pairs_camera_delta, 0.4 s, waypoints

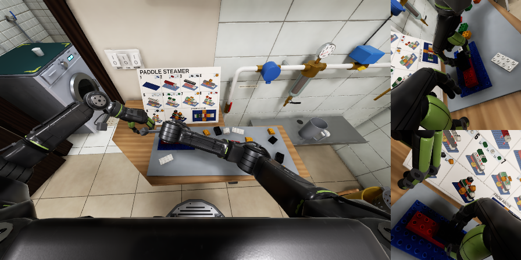R -99 34 655, 0 58 81, 0 -81 58, 25, tips 15 26 124, 24 66 126, 7 67 125, -10 43 56, -22 42 51. L -244 3 624, -1 58 82, -97 18 -14, 41, tips 15 -18 124, 24 -75 126, 6 -74 125, -10 -40 66, -21 -39 60. Base. Head 0 54. Camera 609, 0 -59 -81

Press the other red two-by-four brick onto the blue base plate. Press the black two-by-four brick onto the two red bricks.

R: position x=+1 y=+13 z=+17 rotation rx=-0.1 ry=+0.0 rz=-0.3 grip=-15 thumb thumb_x=+4 thumb_y=+33 thumb_z=-13 index index_x=-3 index_y=-18 index_z=-6 middle middle_x=-1 middle_y=-16 middle_z=-7 ring ring_x=+0 ring_y=+0 ring_z=+0 little little_x=+0 little_y=+0 little_z=+0 | L: position x=+0 y=+0 z=-1 thumb thumb_x=+0 thumb_y=+0 thumb_z=+0 index index_x=+0 index_y=+0 index_z=+0 middle middle_x=+0 middle_y=+0 middle_z=+0 ring ring_x=+0 ring_y=+0 ring_z=+0 little little_x=+0 little_y=+0 little_z=+0 | base forward=+0 left=+0 turn_left=+0.0
